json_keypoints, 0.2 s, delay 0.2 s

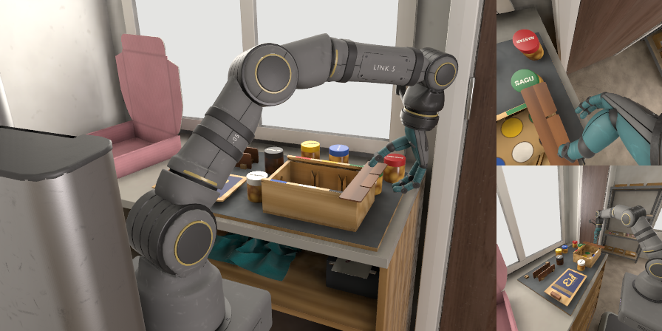R 446 -226 108, -21 69 -69, 20 -66 -73, 56, tips 13 5 104, 20 73 105, 6 73 105. Base. Camera -398 -376 500, 81 43 -40, 45 -89 -6
{"arm": {"points": [470.9, -309.2, 191.0, 438.2, -200.9, 135.9, 453.2, -250.8, 80.9], "thumb": [12.6, 4.9, 104.5], "index": [20.4, 73.3, 105.1], "middle": [5.8, 73.2, 104.9]}, "base": [0.0, 0.0, 0.000]}

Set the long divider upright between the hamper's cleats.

{"arm": {"points": [450.5, -319.4, 178.4, 444.1, -203.1, 130.7, 446.7, -251.3, 72.7], "thumb": [12.5, 4.9, 104.5], "middle": [5.7, 72.9, 104.9]}}
